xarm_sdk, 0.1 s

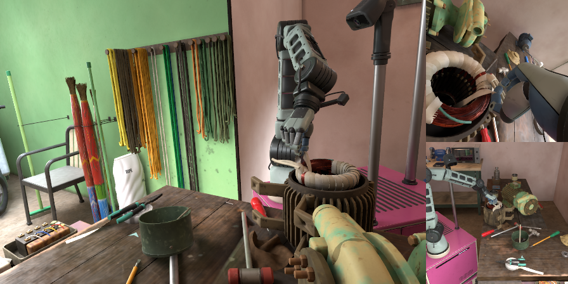R 458 394 212, 5 5 -100, 80 59 7, 0, tips 15 34 89, 16 46 92, 5 38 53, -9 37 47, -18 35 43. Camera 780 979 419, -18 -95 -24, -98 20 -7
arm.set_servo_cartesian([457.6, 393.8, 211.6, 175.9, -0.9, 126.7])
arm.set_gripper_position(0)
arm.move_thumb(14.7, 34.4, 88.7)
arm.move_index(15.6, 45.7, 91.5)
arm.move_middle(5.3, 37.7, 52.5)
arm.move_ring(-8.9, 36.5, 46.9)
arm.move_little(-18.2, 34.7, 42.7)

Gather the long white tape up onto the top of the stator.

arm.set_servo_cartesian([457.4, 389.8, 211.9, 175.2, -4.6, 120.2])
arm.move_thumb(15.6, 37.5, 87.7)
arm.move_index(16.1, 41.7, 89.4)
arm.move_ring(-9.1, 36.7, 46.6)
arm.move_little(-17.5, 33.9, 43.4)
